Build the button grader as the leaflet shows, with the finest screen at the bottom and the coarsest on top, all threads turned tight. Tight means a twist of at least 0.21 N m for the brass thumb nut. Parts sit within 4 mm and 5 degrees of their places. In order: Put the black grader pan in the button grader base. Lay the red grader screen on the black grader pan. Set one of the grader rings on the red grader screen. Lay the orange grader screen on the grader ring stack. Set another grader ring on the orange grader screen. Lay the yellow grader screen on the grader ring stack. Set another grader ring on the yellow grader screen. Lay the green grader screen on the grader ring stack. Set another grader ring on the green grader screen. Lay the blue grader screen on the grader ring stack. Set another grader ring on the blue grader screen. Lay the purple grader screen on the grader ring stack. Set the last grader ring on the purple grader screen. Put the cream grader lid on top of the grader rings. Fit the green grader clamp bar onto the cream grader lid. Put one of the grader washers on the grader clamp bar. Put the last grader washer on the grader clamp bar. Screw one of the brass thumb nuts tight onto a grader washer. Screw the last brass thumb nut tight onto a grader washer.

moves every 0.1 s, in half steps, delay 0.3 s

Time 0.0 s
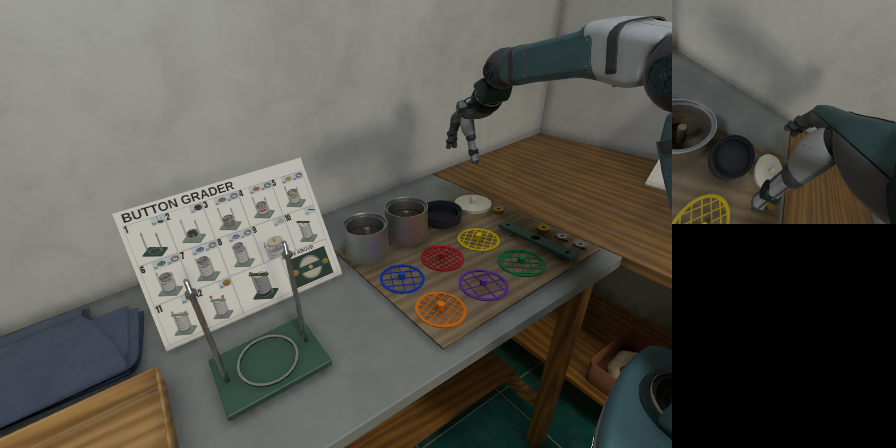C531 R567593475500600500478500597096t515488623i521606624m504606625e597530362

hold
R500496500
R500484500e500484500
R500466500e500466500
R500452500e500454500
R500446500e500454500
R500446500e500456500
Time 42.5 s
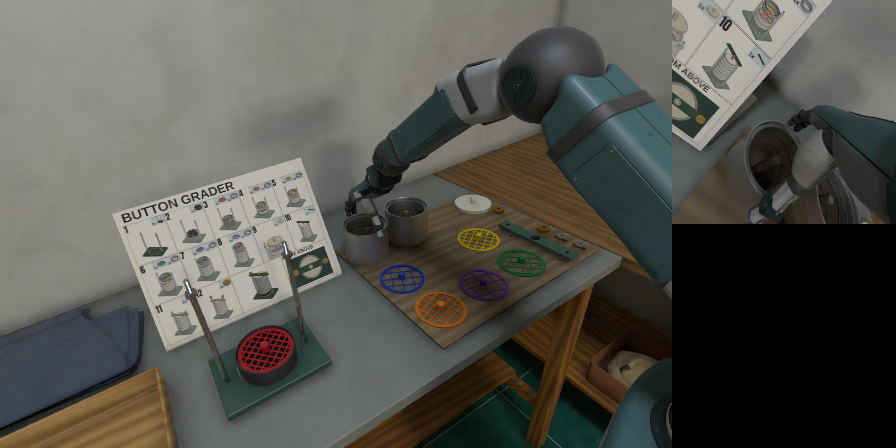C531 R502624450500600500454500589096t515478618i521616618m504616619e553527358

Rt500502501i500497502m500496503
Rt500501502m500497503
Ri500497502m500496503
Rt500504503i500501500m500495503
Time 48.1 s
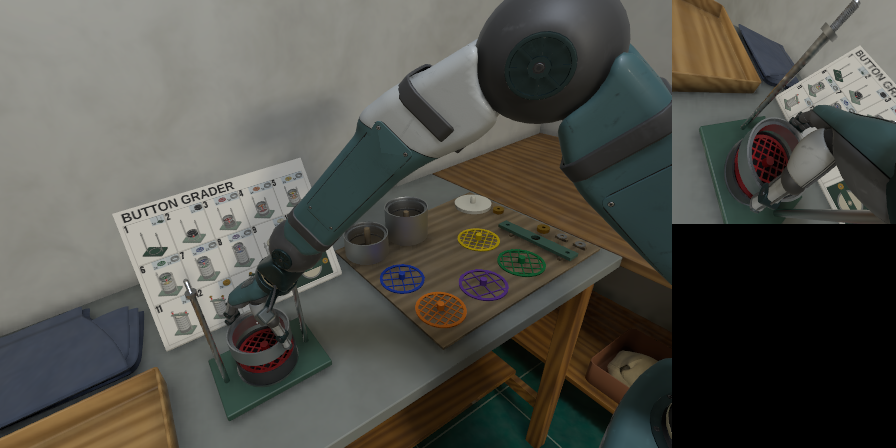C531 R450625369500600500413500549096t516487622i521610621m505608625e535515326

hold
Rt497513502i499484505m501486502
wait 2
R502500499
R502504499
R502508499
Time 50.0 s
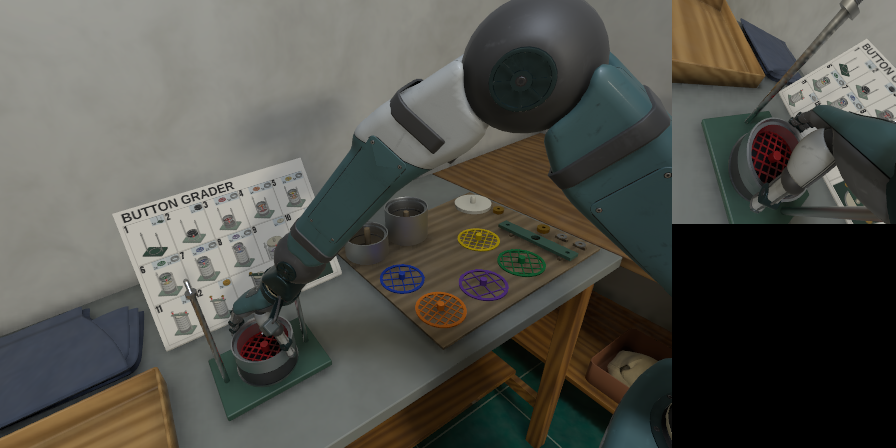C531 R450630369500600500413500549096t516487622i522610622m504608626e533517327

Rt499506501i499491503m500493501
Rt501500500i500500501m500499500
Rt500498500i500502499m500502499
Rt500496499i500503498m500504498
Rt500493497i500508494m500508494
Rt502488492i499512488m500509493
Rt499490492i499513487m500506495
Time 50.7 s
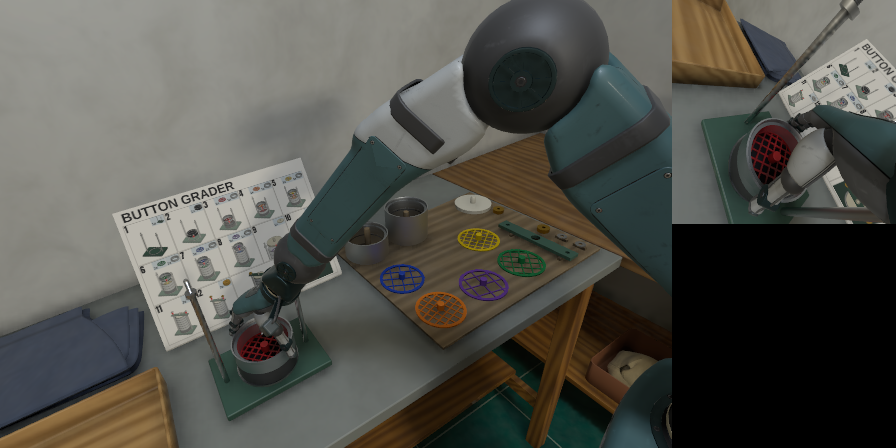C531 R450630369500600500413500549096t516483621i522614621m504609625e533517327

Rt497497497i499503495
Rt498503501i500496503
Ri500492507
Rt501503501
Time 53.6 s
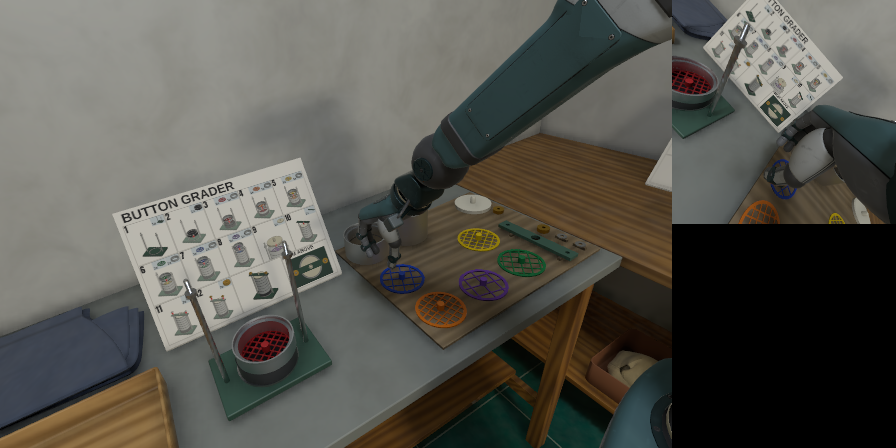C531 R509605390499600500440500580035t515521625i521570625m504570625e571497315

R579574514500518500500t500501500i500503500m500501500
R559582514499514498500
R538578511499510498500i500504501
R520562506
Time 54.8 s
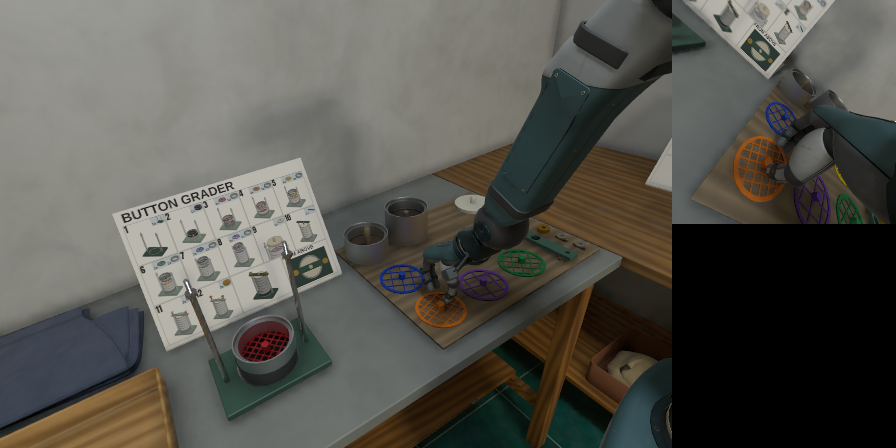C531 R535632394500600500458500591030t515525624i521569626m504569625e569502331

R500520500t500503500i500497499m500499500
Rt500501500i500499500m500498500
R500500500t500503499i500497499
R500500500t500503500i500496500m500496500
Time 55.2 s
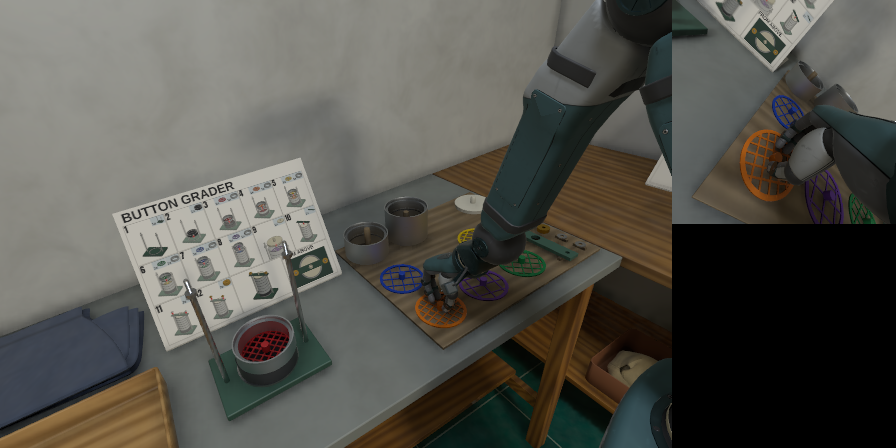C531 R536640394500600500458500591023t515528624i521565626m504566625e566506338

Rm500495500
Ri500497501
Rt499503500i500496500m500495500
Ri500495500m500495500
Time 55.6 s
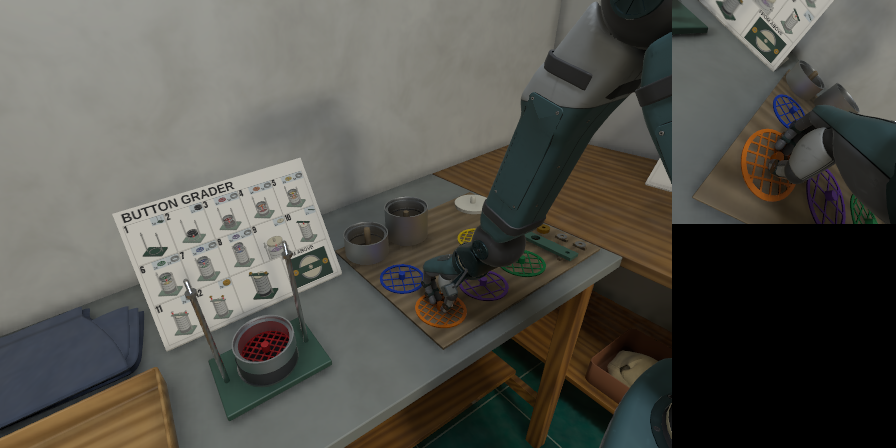C531 R535641394500600500458500591017t516531624i521561625m505563625e565507339

Rt500503500i500494500m500495500
Rt500499500i500499500m499500500
Rt501505498i500498498m500500499
Rt501511496i500495497m500498498
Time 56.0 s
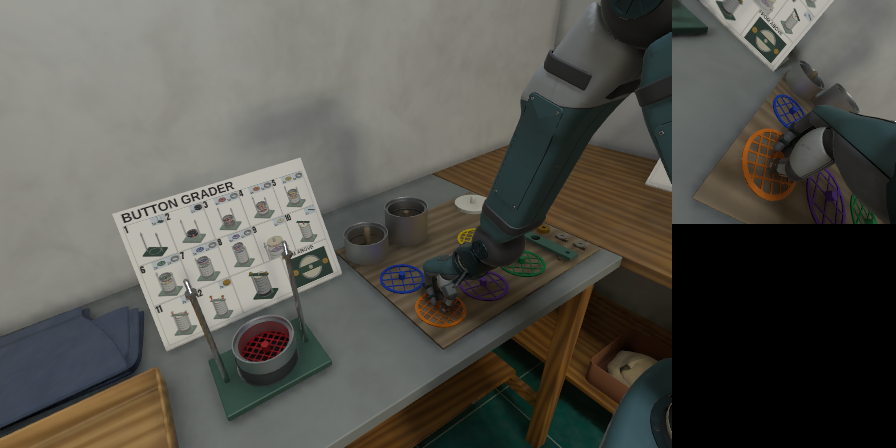C531 R535640394500600500458500591010t515533624i521557626m504558625e565507339

Rt501509498i500496498
hold
Ri499496499
Ri499495499m500497499
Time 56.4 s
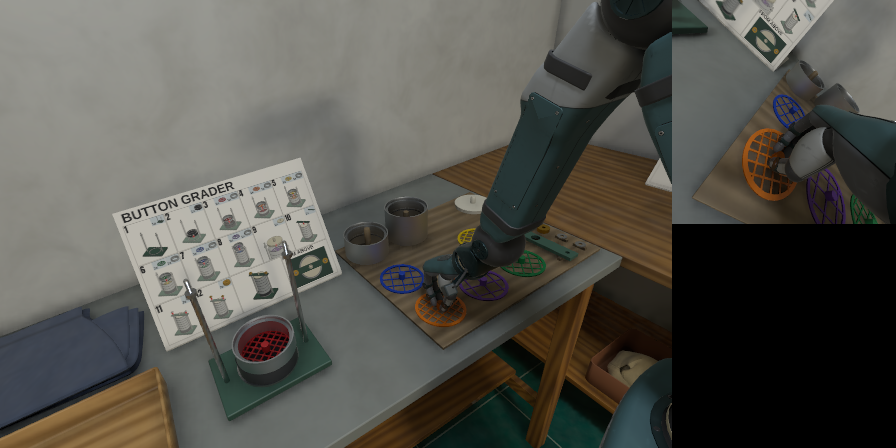C531 R535641394500600500458500591008t515534623i521556625m504557625e565507339

hold
hold
R500480500
R497458499
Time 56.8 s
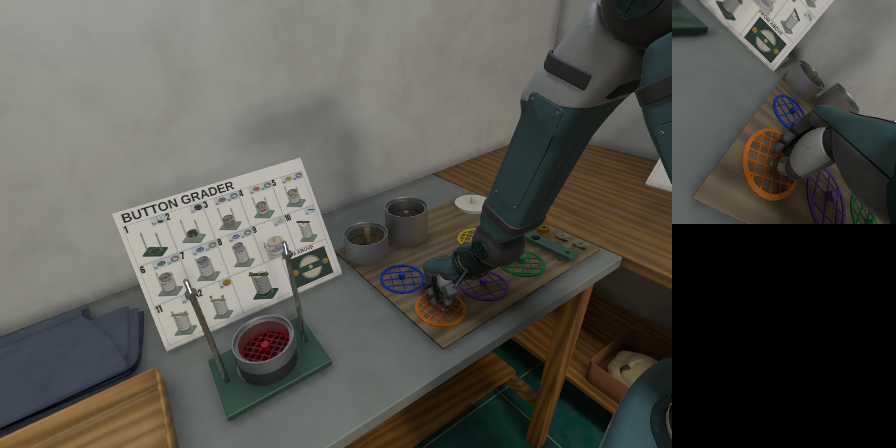C531 R535641394500600500458500591008t515535624i521556625m504557625e565507339

R492430497500498500500
R482412495500496500500
R470402492500492500500
R457402487500488500500
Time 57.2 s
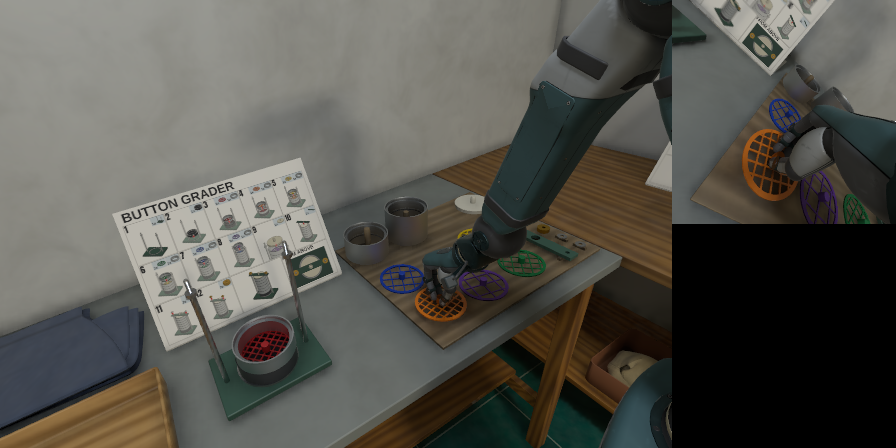C531 R535635394500600500458500591008t515534624i521556625m504557625e567504335

R444406484500484500500
R436412481500484500500t500509498i500494498
R426418479500482500500t500510497i500493497m500496499
R418422476498480501500t500511496i500492497
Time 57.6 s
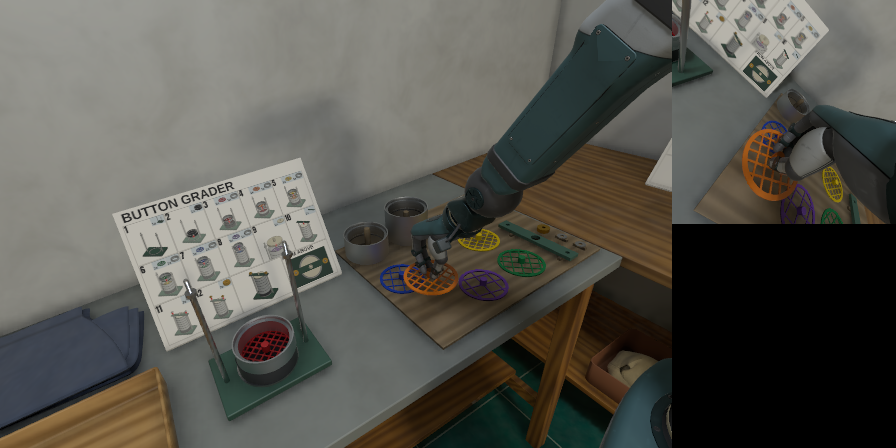C531 R528615392500600500452500588008t515534624i521556625m504557625e573497319

R415428473498480501500t501511496m501495498
R412432472500480500500t501512496m501494497
R408438472500480500500
R405440471500480500500
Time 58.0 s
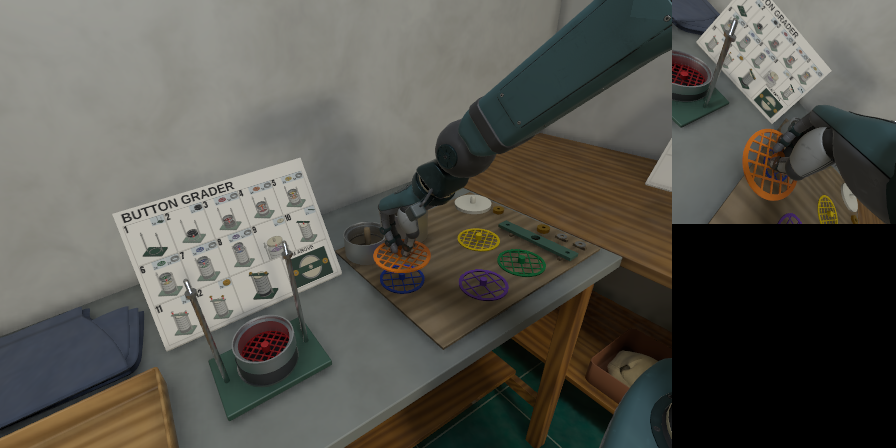C531 R513598388500600500440500580006t515535624i522555625m504557625e576495309

R403444470500480500500
R403448470501480502500
R402452468501482502500
R399456467498482501500
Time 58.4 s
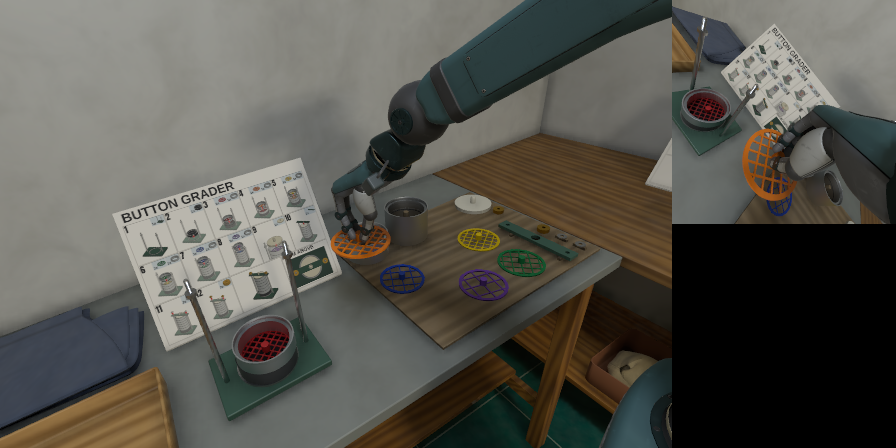C531 R495585383501600500429500571006t515535624i522555625m504557625e575495308

R396464466498482501500
R396474466500482500500
R401492466501484502500
R409512469501486502500
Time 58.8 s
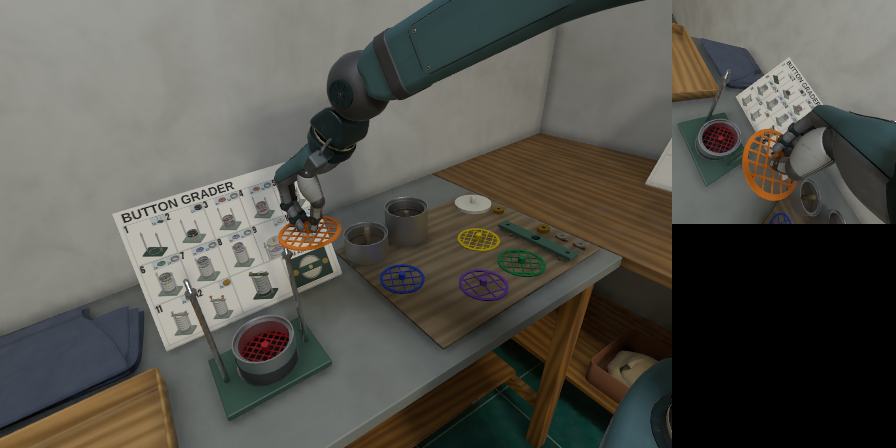C531 R475575377501600500420501560006t515535624i522555625m504557625e569497310

R425538475501490502500
R443560482501492502500
R468584488
R484602494500498500500
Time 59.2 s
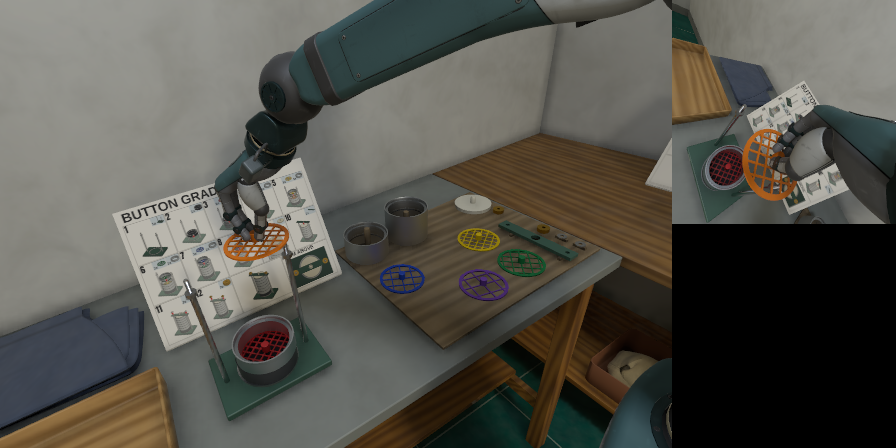C531 R456575371501600500414500551006t515535624i522555625m504557625e557500315

R494610496
R499610498
R502606499
R502598499
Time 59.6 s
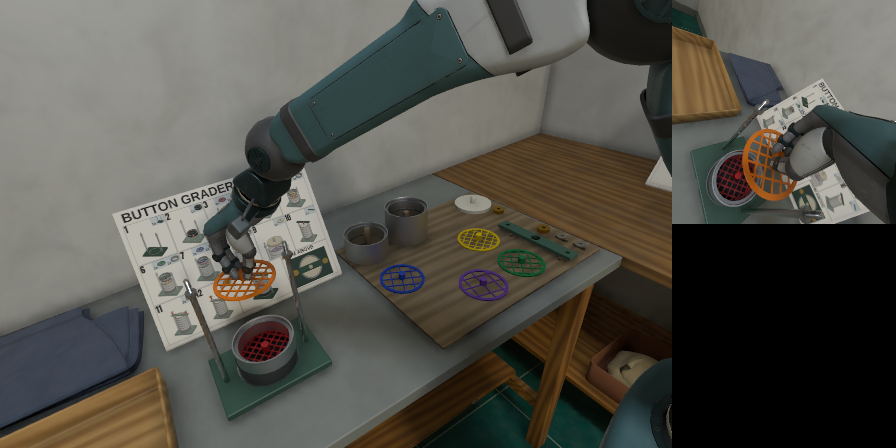C531 R449593369501600500412501548006t515535624i522555625m504557625e548505318

R500576500t502512497
R500550500
R500524500
R500510500
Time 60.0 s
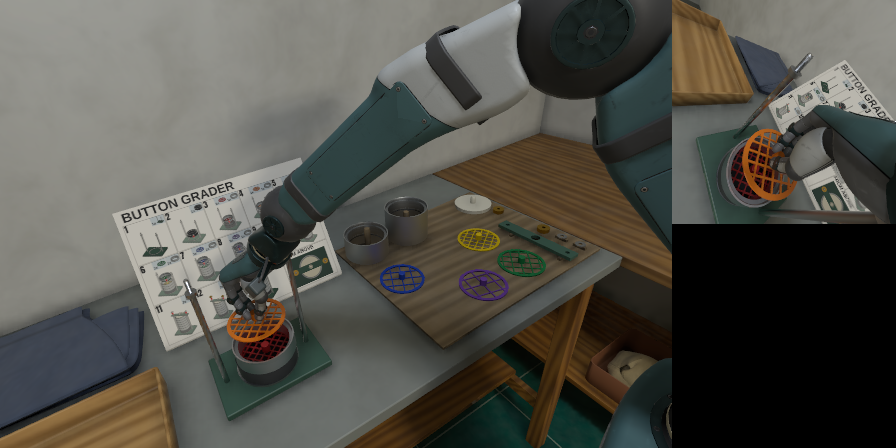C531 R449614369501600500412501548006t515535624i522555625m504557625e540510323

Rt501508497i499495498m500496498
hold
hold
R502500499
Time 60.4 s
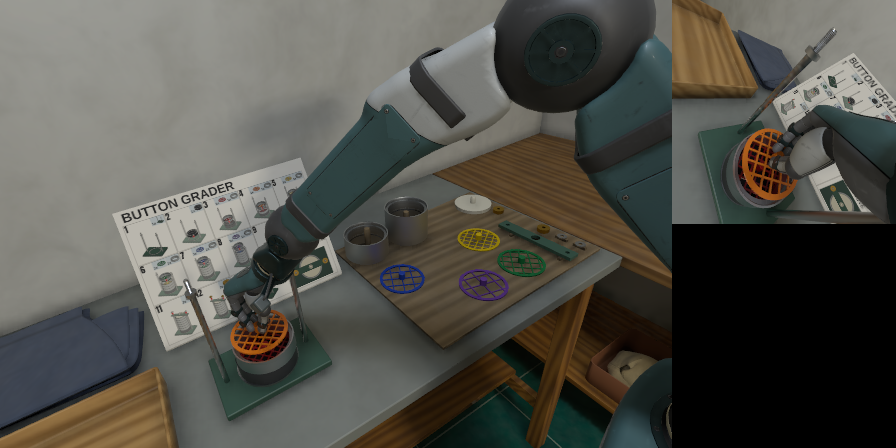C531 R449619369500600500412500548006t516535624i522555625m504557625e537513324

R502506499
R502510499
R502510499
R502510499
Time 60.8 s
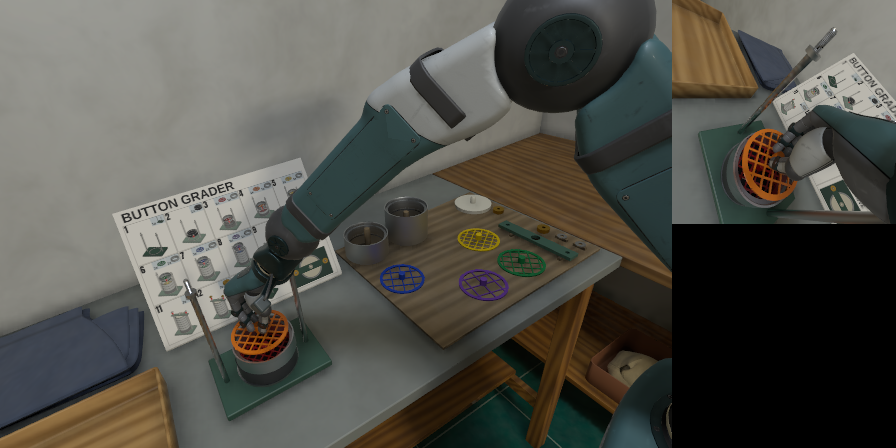C531 R449619369500600500412500548007t516535624i521555625m504557625e537513324

R502510499
R500512500
R500512500
R500512500
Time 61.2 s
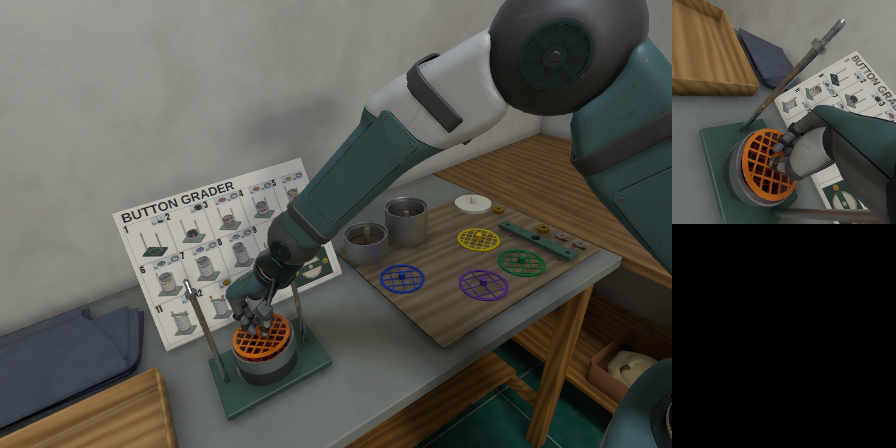C531 R450622368500600500412500548007t516535624i521555625m504557625e537513325

R500510500
R500508500
hold
hold
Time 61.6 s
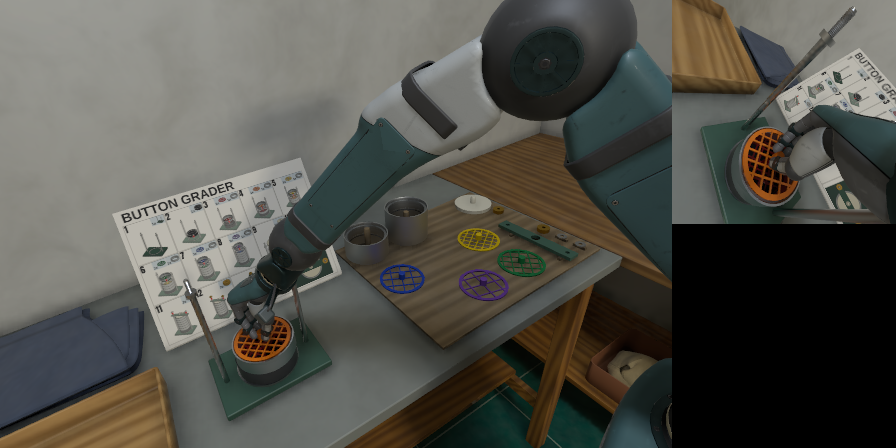C531 R450624368500600500412500548007t516535624i521555625m504557625e536514325

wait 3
R498500501
hold
R498500501
hold
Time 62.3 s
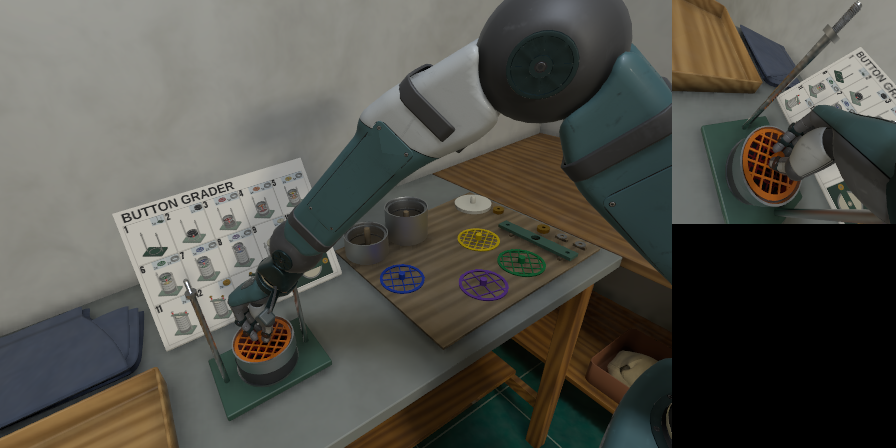C531 R450625368500600500412500548007t516535624i521555625m504557625e535515325

hold
Rt500507498i499496499m500497499
Rt500502500i500499500m500499500
Rt500499500i500501500m500501500
Rt500497500i500503500m500503500
Rt500495500i500505500m500505500
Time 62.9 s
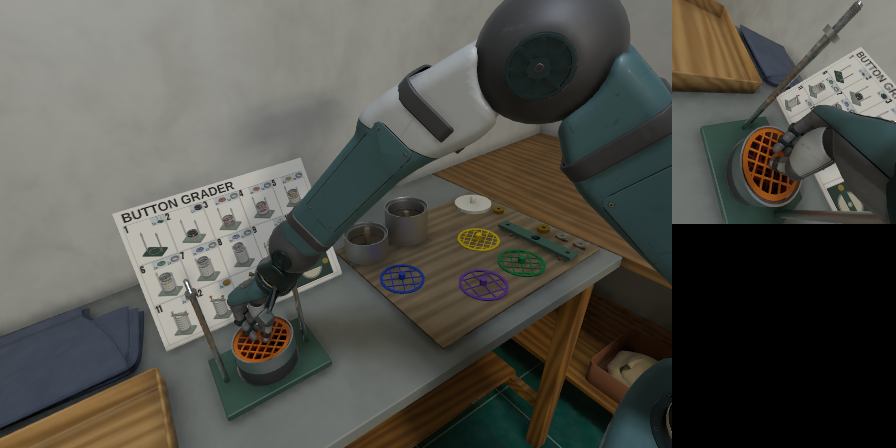C531 R449625369500600500412500548007t515534624i521556625m504557625e535515326

Rt500492500i500510500m500509500
Rt500496500i500508500m500507500
hold
R500496500
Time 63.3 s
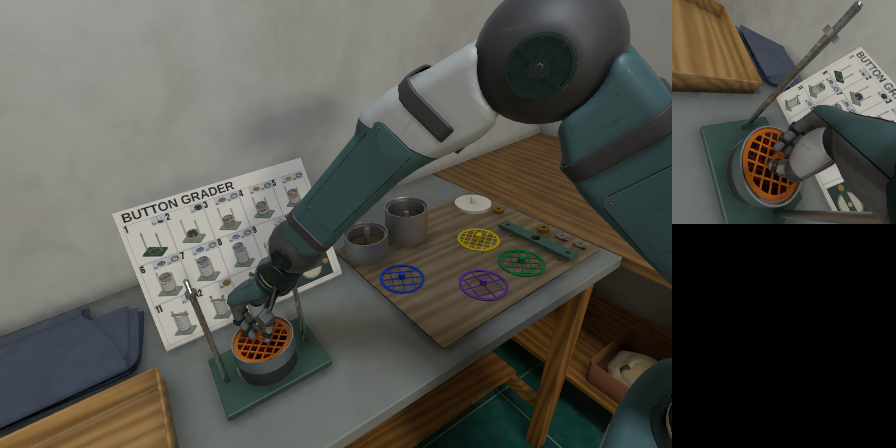C531 R449625369500600500412500548015t515530624i521560625m504561625e535515326

R500476500
R500452500t500494500i500506500m500506500
R503424501t500482500i500518500m500517500
R504404505t500471500i500528500m500528500
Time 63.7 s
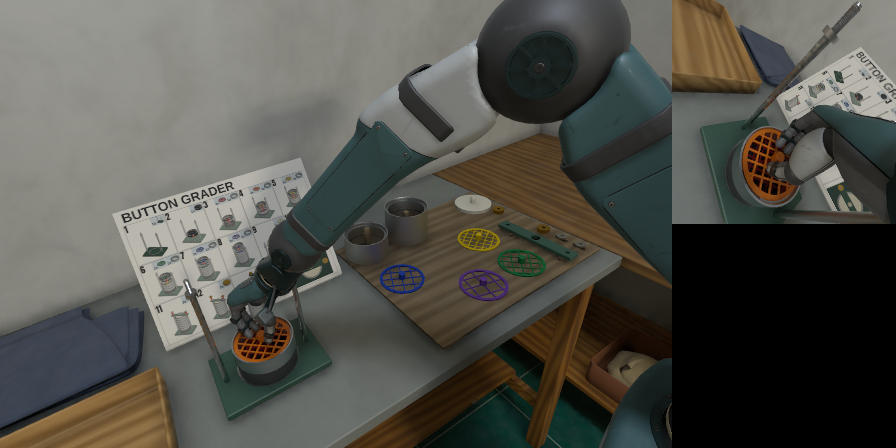C531 R449624369500600500412500548025t515527624i521566625m504567625e535515325

R511392515500504500500t500468499i500534498m500534499
R523394527500508500500t500468494i500534491m501534493
R539410546500512500500t498477492i500523490m501522493
R552428564500516500500t498485493m500514493
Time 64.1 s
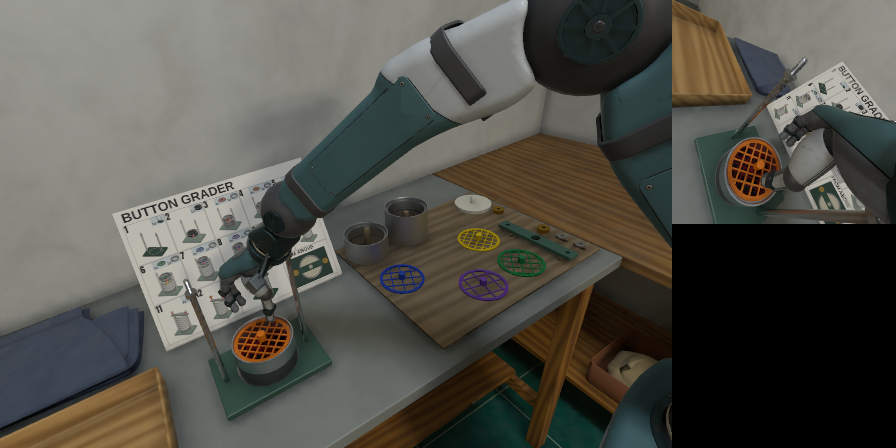C531 R450608369500600500413500549069t515506625i521589626m504589626e541510322

R562452577500518500500t497492495i500505497
R570470585500520500500t499496497
R574490589499522498500t502498499
R578500592499522498500
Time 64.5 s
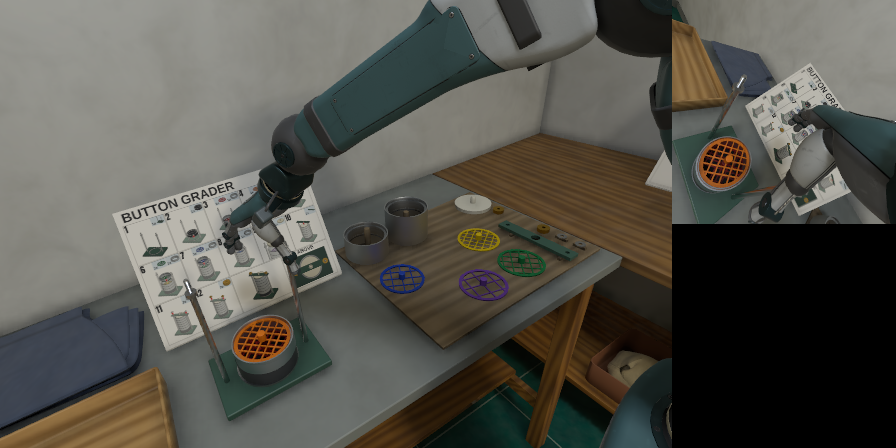C531 R458590379499600500418500557096t514477617i521618616m504618618e551504320

R578510592500522500500t502500500
R578514592502522499500
R577516590502520499500
R576516593502520499500
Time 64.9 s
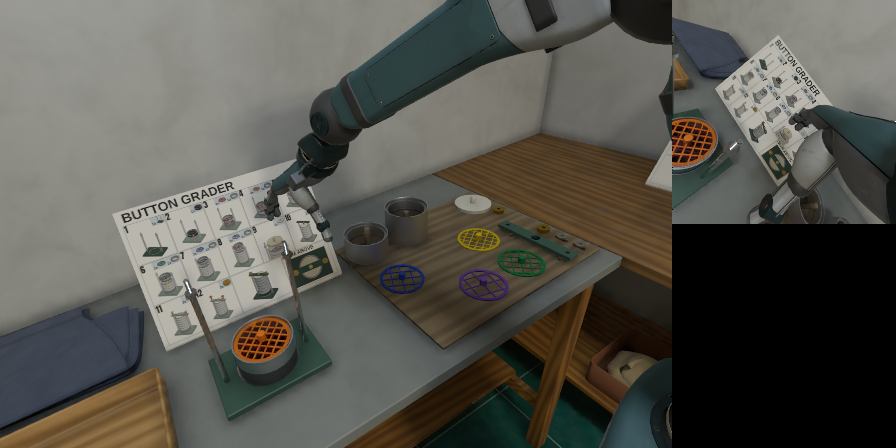C531 R473588397500600499427500569096t515475616i521619616m504620617e556503324

R578516592500522500500
R577516590500522500500
R577518590500520500500
R577520590502520499500
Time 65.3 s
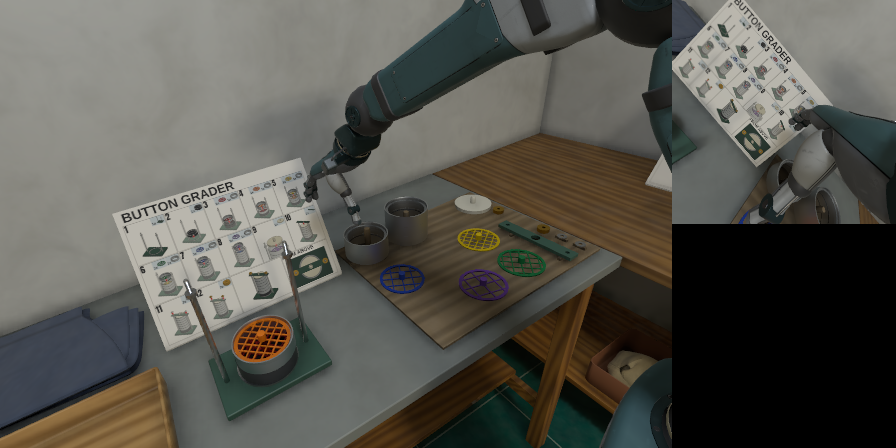C531 R488591416500600500439500579096t515475616i521619616m504620617e558504330

R577522590502518499500
R576522588502518499500
R576524588500518500500
R576528588500518500500
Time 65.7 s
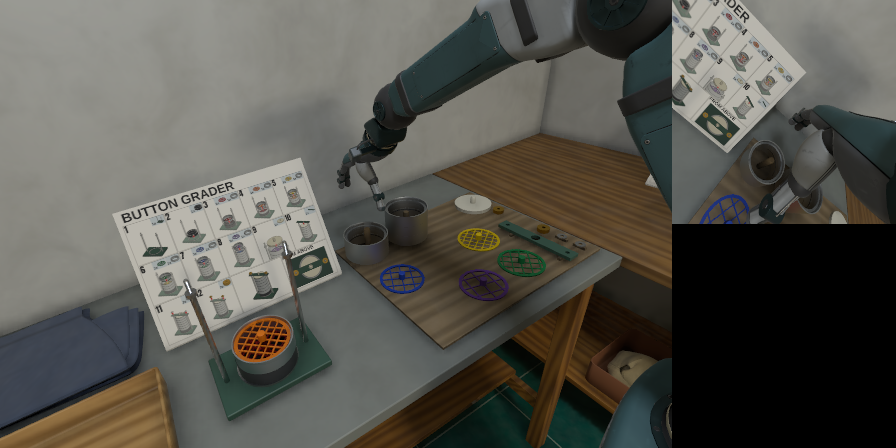C531 R503595434500600500451500587096t515475616i521619616m504620617e560508339

R575534587502516499500
R573540581503516501500
R563546570503514501500
R549550554500510500500
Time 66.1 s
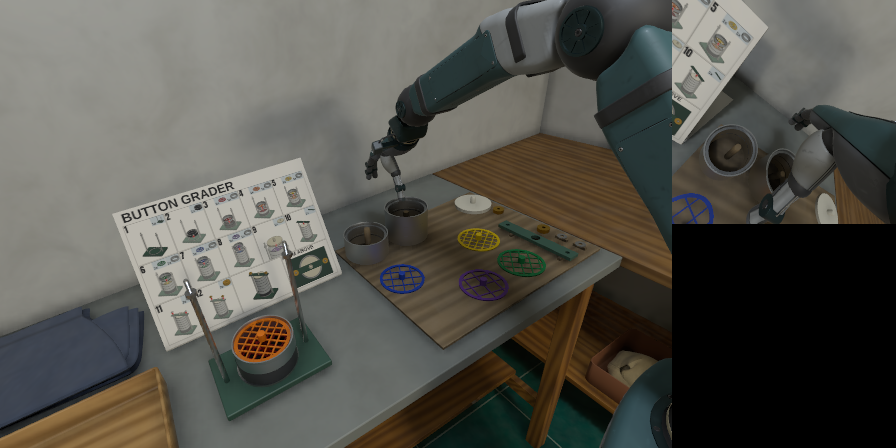C531 R518601452500600499463501593096t515475616i521619616m504620617e562515349

R528548533
R513540514502502499500
R505524502
hold
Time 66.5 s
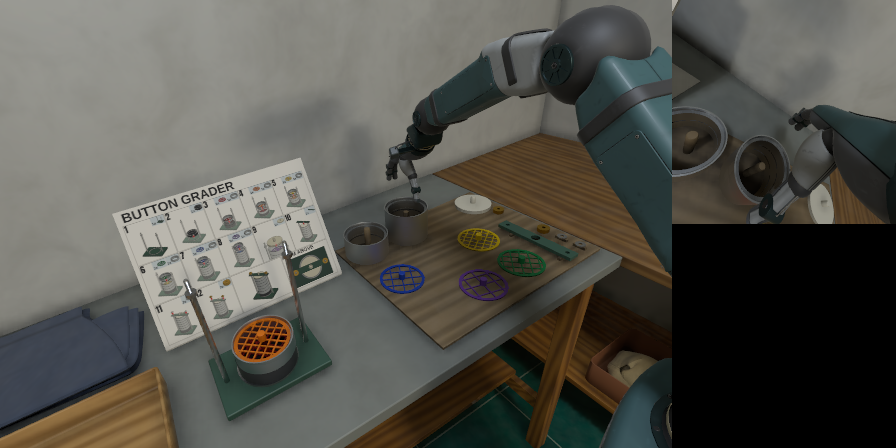C531 R529610465500600499471501596096t515475616i521619616m504620617e565524360

hold
hold
R500512500
R500526500
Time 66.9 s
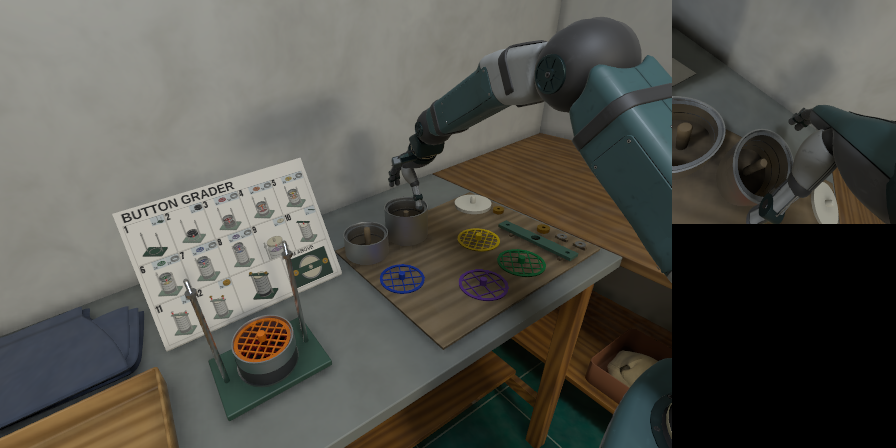C531 R530615466500600500471500596096t515475616i521619616m504620617e565526362

R499538498
R499542498t500502501i500495503m500495503
R500538500t500505503
R500528500i500499501m501500500
R500516500t500505502i500499500m500500499
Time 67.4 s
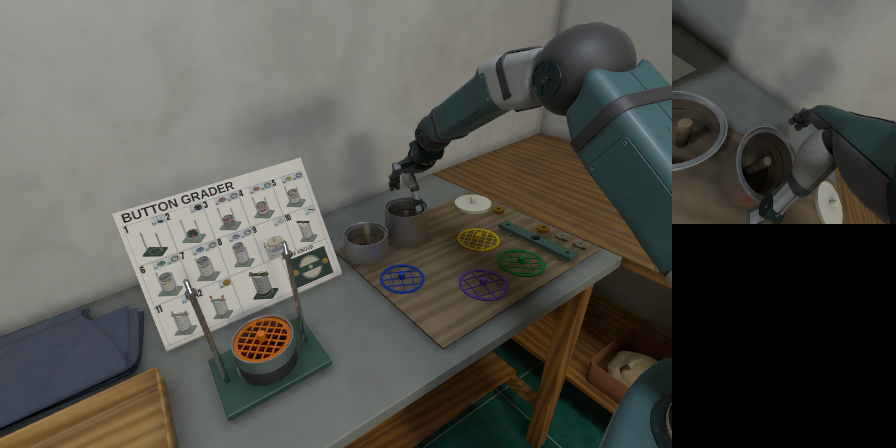C531 R530619466500600500471500596096t515475616i521619616m504620617e565528364

Rt500499499i500499501m500498501
Rt500501501i500499501m500499501
Rt500505502i500496502m500498501
Rt500503502i500495503m500496503
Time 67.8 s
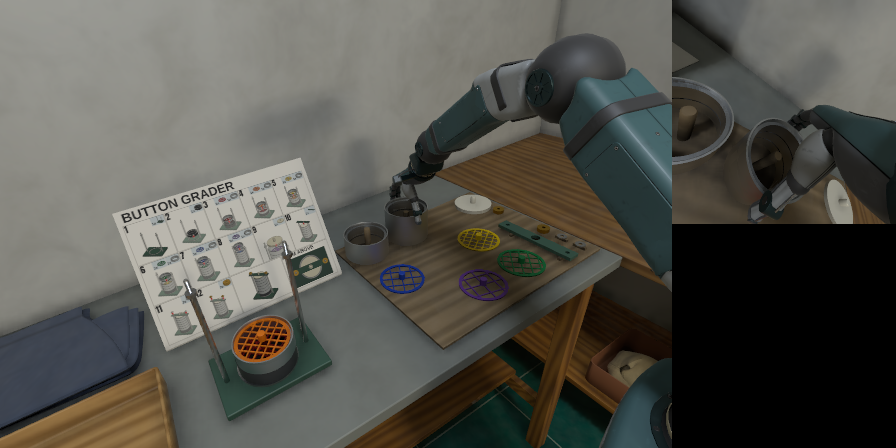C531 R530626466500600500471500596096t515480618i521615618m504617619e564530365

hold
Ri500497502m500496503
Rt500504503i500501500m500495503
Rt500499499i500501499m500495502
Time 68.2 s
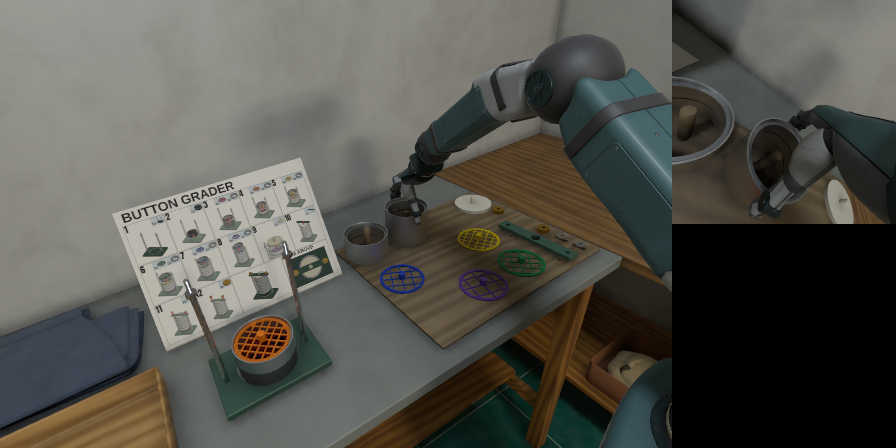C531 R530626466500600500471500596096t515483620i521612620m504614620e564530365

Rt500499499m500495502
Rt500504501i500497501m500499500
Rt500513505i500493503m500497500
Rt500520506i499488504m500495500
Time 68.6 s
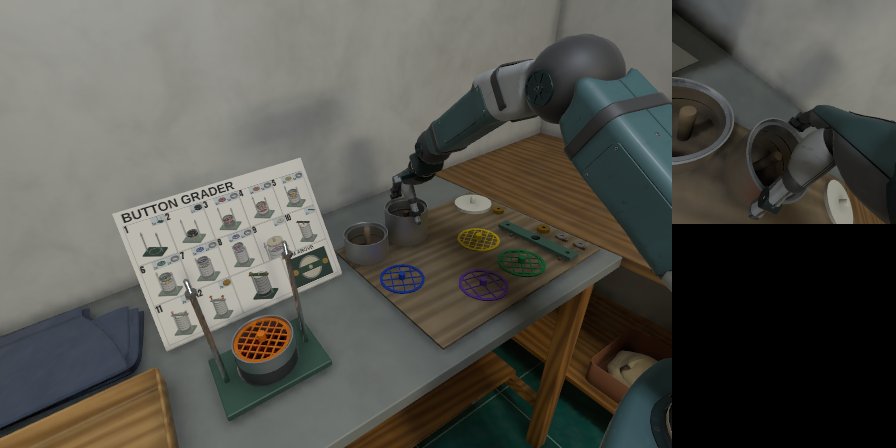C531 R530625466500600500471500596096t515482621i521612621m504609624e564530365

Rt501523505i499486504m500492501
R500502500
hold
Rt501519504m500491501
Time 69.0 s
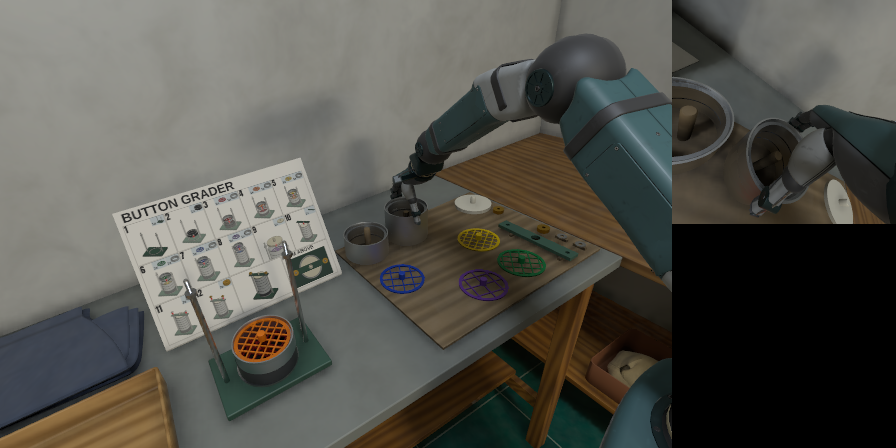C531 R530625466500600500471500596096t514485621i521609622m504608624e564530365

hold
R500498500
R500482500
R499458498500500500500
R490426487500498500500
R477408473500496500500
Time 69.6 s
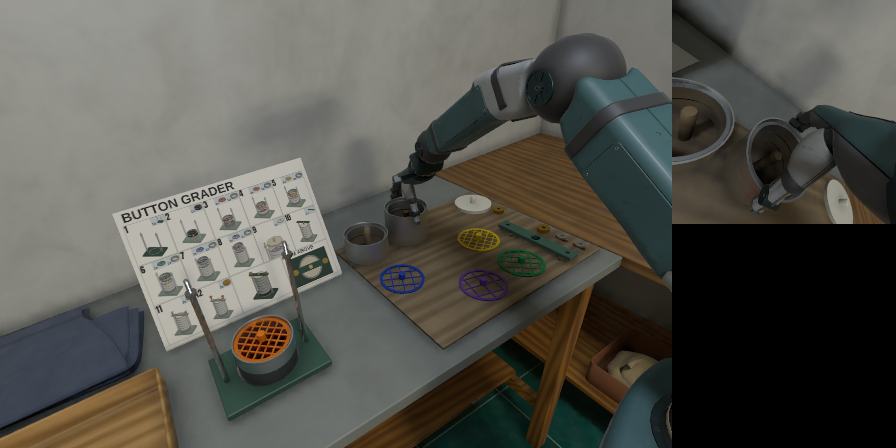C531 R530625466500600500471500596096t515486622i521609622m503608624e564530365

R461406454500492500500
R450416439500488500500
R441428428500486500500t499519504m501491502
R434438423500484500500
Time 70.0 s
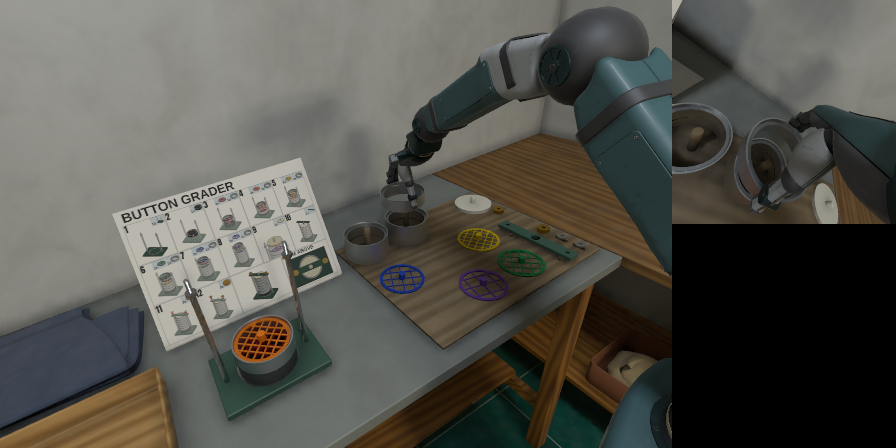C531 R527610462500600500469500595096t516486622i521609622m503608624e564524360

R429448418500484500500
R428454416498484501500
R428460414497482499500
R425462413499480498500
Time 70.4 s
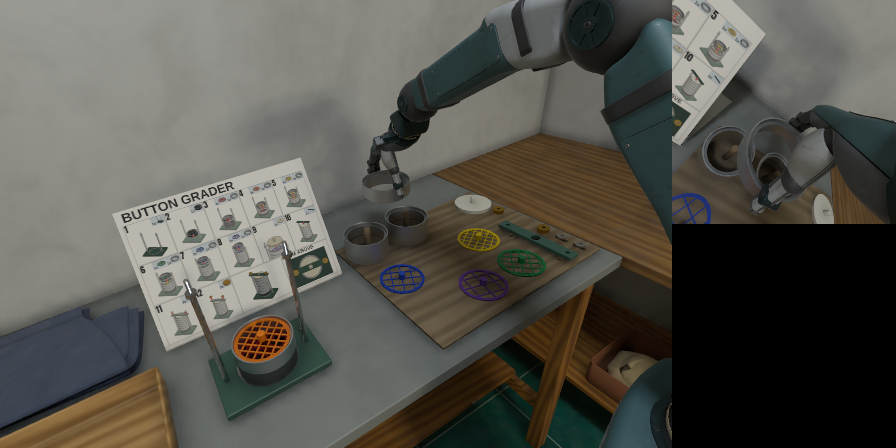C531 R515596447500600501460499591096t515486622i521609622m504608625e563513348

R424464412500480500500
R424464412498480501500
R424466412498480501500t499518504m501490501
R421466411498480501500
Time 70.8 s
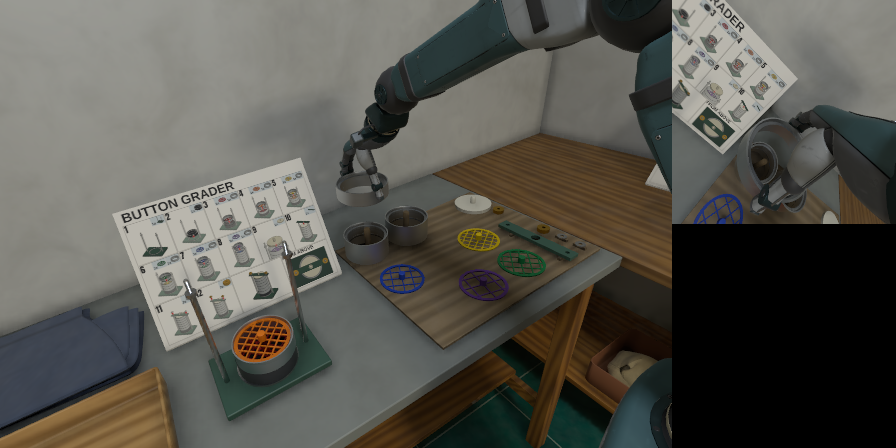C531 R500587430501600501448500585096t515486622i521609622m504608625e562507337

R423468410498480501500
R423468410500478500500
R423472410500478500500
R422474408500478500500
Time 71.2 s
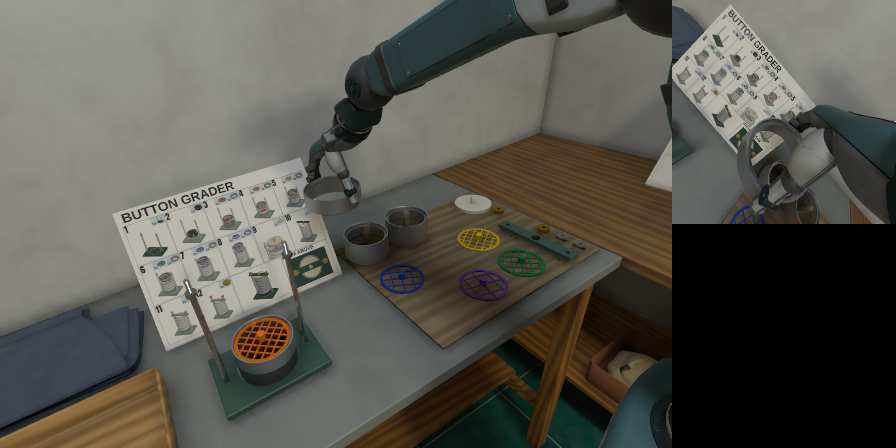C531 R485580412500600500436500577096t515485622i521609622m504607625e561503328

R422480406498478501500
R422486406498478501500
R420494407500478500500
R423506410500478500500
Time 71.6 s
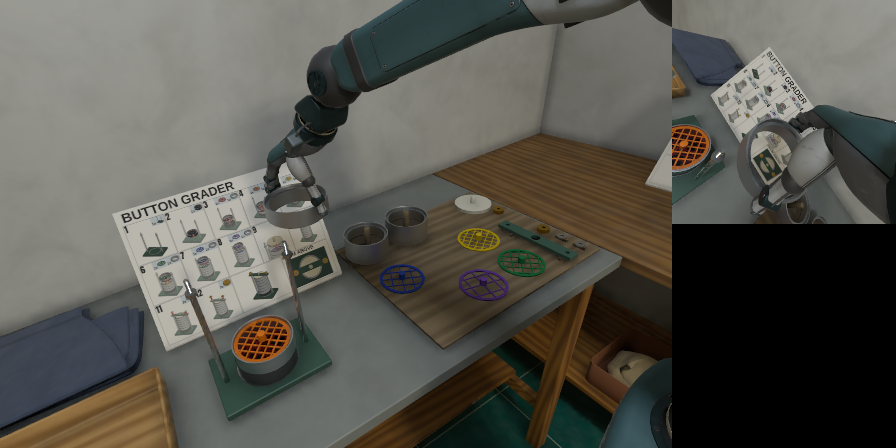C531 R470575393500600500424500566096t514485622i521608622m504607625e559501321

R436524424500482500500
R454542442498488501500
R473564466498494501500
R488584483
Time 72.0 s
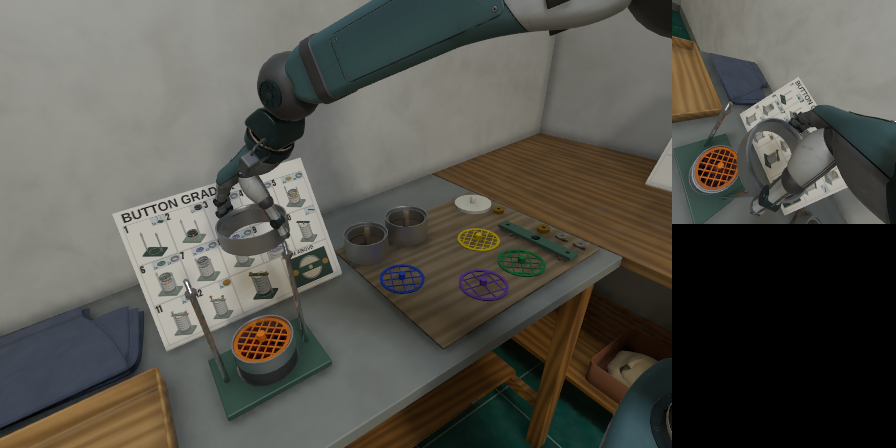C531 R455575375501600500415500553096t514485622i521608622m504607625e555502317

R495600494501498502500
R498610496
R499612498t501518504
R500606500
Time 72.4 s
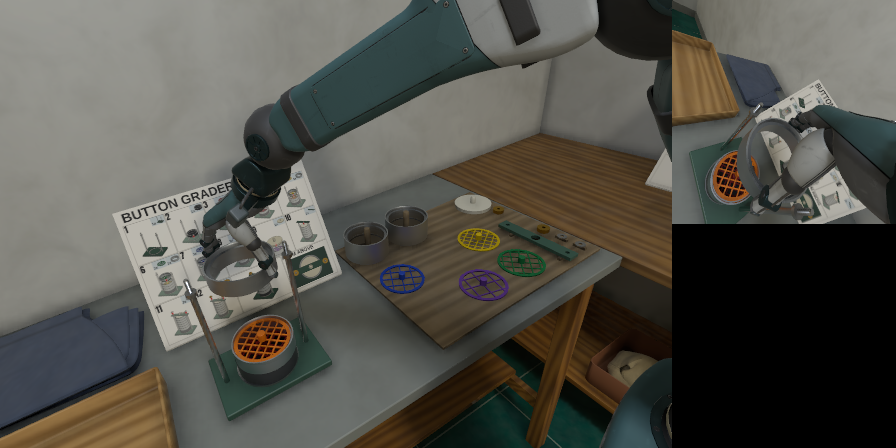C531 R450589369500600500413501549096t514485622i521608622m504607625e549504318

R500582500
R502554499
R502526499
R501510502
